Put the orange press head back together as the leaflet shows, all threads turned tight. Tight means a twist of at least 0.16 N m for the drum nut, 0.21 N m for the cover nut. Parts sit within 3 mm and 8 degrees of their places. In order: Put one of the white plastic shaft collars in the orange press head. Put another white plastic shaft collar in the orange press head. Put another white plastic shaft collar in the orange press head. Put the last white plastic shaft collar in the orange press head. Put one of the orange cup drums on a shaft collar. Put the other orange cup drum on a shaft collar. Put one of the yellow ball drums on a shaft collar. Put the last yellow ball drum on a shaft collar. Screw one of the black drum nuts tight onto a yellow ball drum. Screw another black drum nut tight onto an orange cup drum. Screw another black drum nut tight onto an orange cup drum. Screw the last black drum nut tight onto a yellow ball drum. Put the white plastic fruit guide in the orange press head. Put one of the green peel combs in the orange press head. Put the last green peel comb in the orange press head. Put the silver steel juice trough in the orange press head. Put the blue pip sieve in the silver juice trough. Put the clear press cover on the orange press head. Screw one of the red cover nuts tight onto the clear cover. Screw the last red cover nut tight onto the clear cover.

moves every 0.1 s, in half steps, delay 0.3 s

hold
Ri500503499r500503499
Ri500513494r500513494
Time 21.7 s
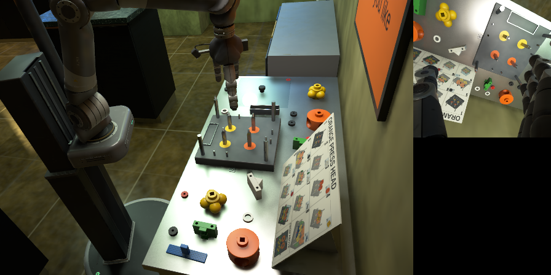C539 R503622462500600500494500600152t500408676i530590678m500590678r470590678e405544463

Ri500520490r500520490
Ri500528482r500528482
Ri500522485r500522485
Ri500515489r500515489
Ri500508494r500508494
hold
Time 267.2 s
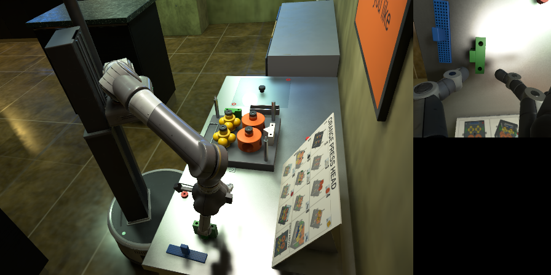C539 R478692388490599510531493595047t500464676i530625657m500534678r470625657e421601453

R501518498
R501528498t500504500m500495500
R498532499t500504500m500495500
R500530500t500504500m500495500
R500524500t500504500m500495500
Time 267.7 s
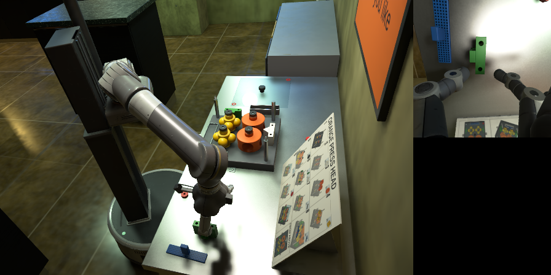C539 R478694387491599510531494595040t500466676i530625657m500530678r470625657e421602452

R500514500t500504501m500495500
Rt500504501m500495500
Rt500504500m500495500
Rt500506500m500495500
Rt500506500m500495500
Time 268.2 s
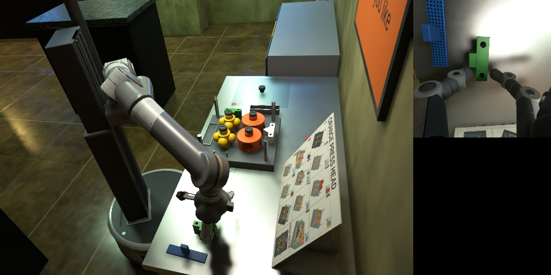C539 R478701387491599509531494595028t500472676i530625657m500523678r470625657e421605451

Rt500505500m500495500
Rt500502500m500498500
Rt500509496i500497503m500485493r500498501
R500496500t500519492i500493506m500470485r500495504
R502488501t500527487m500460477r500492506
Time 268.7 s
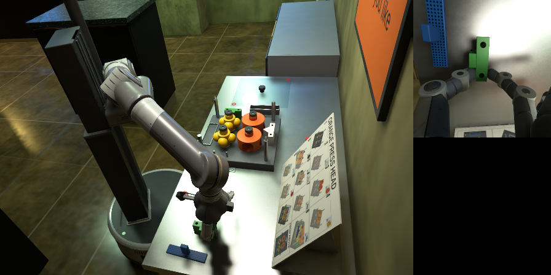C539 R478701387491599509531494595017t500477676i530625657m500518679r470625657e421605451

R502478501i500492506m500462478r500492506
R500468500i500492506m500462478r500492506
R498466499t500526488i500492506r500492505
R499472502i500492505r500492505
R500482500i500492505r500492505
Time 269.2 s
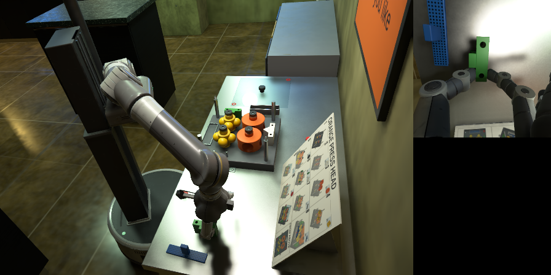C539 R478697387491599509531494595013t500479675i530617664m500516677r470616664e421603452

R500492500i500492505r500492505
Ri500492505r500492505
Ri500492504r500492504
Ri500495502r500492504
R500496512499512502500i500497501r500493503e488492500
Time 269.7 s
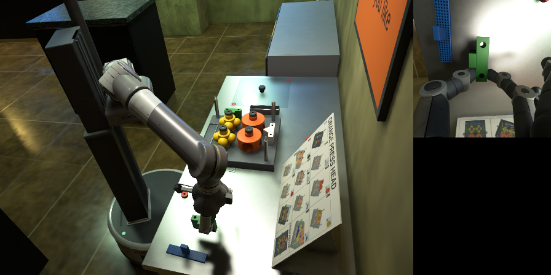C539 R478692387491599509531494595013t500479675i530605672m500516677r470605671e421601453

R500492533499534502500i500496502r500496502
R501488550500554500500
R501486562500566500500
R501488567500570500500
R500486568501570498500
